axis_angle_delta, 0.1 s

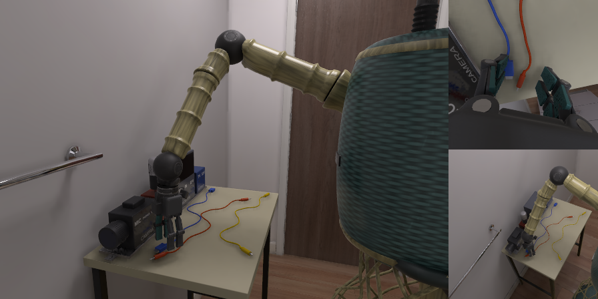R 673 30 50, 1 3 -100, -81 58 1, 64. Base. Camera 310 733 495, 25 -95 -20, -97 -26 0

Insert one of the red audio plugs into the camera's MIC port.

position: -0.3 0.6 0.0; rotation: 0.15 0.11 -0.98 1.1
base: 0.0 0.0 0.0
